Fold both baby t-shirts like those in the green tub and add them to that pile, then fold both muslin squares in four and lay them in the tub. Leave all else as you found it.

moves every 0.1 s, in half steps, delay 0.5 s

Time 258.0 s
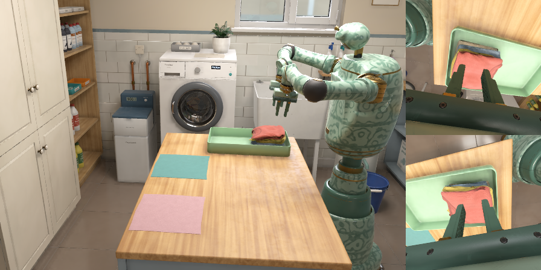C521 R600645736494599492600505495030e629584808 L597645687495600509400495506030e614592612

B500499500
B498495500
R502500502 B494489500
B489481501
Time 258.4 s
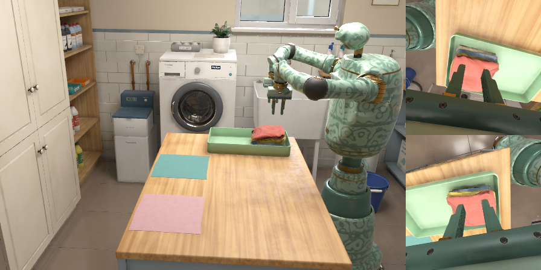C521 R597643739500600492600500494030e629584808 L594643685501600507400500507030e614591612

B485473501
R504498504500500500500 B483468501
B480463501
B478461501
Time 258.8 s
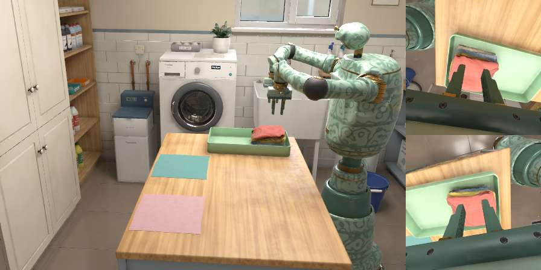C521 R598643741500600493600500494030e630584811 L595643686501600507400500507030e616591614

B479461501
B479460500
B480464500
B483468501
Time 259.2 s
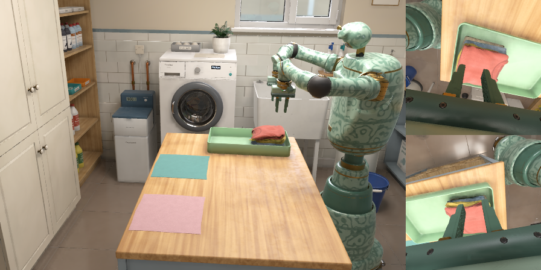C521 R606643753500600493600500494030e638584824 L602643698500600507400500506030e625591627

B486474501
B489481500
B494490500
B499496501
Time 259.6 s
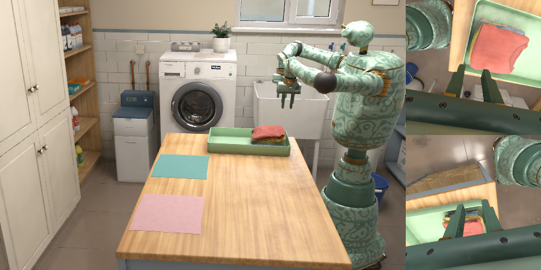C521 R617643771500600492600500494030e649584840 L614643716500600507400500506030e635591643

B500496506
R498500498 B500492512
B500488519
B500484525
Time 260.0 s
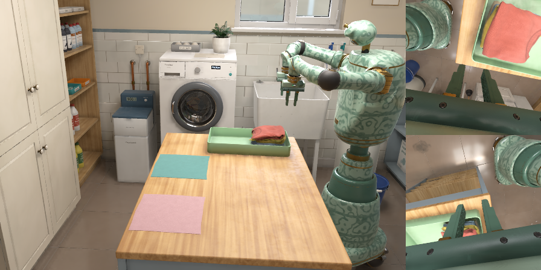C521 R623643779500600492600500494030e654584848 L619643724500600507400500506030e640591652

B501480531
B501476538
B501472545
B501467550
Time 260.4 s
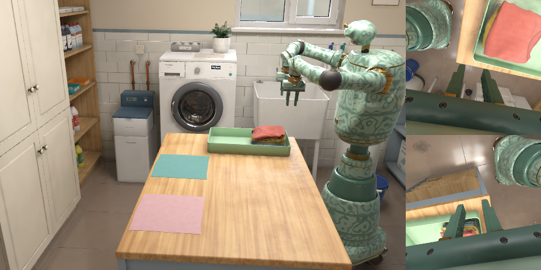C521 R622643779500600493600500497030e650584849 L620643724500600507400500503030e644591652

B501464554
B502461560
B502459564
B502456568
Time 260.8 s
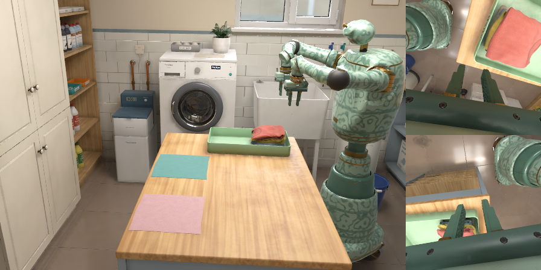C521 R619643777501600493600500508030e638584850 L623643722499600507400500493030e655591653

B503453573
B503450576
B503449578
B503448580
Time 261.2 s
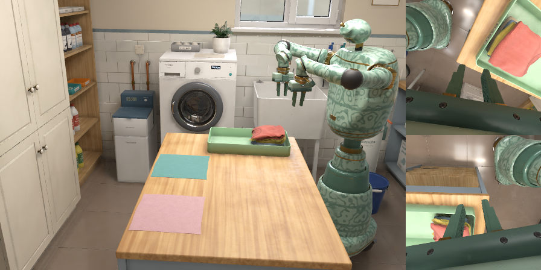C521 R614643774502600493597500525030e621584849 L628643721498600507403500476030e673591659

B503447582
B503447583
B504447583
B504446584
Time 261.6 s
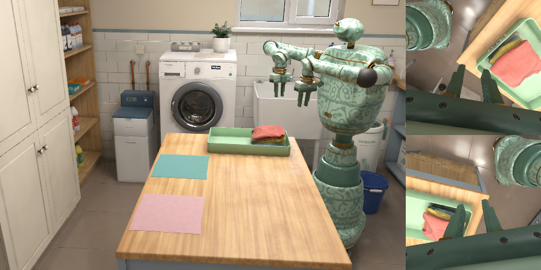C521 R610643769504600494589500546030e598584843 L635643720497600506411500454030e693591670

B503446582
B503447581
B503448580
B503451576
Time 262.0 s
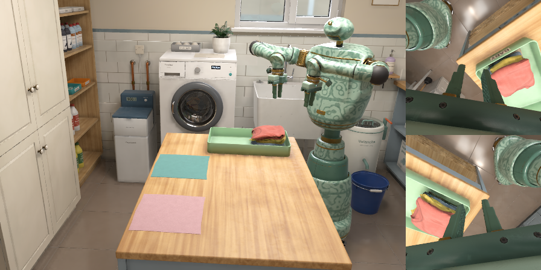C521 R606643762505600495574500567030e576584831 L643643721495600505425500433030e712591687

B503452574
B502454571
B502457566
B502460562
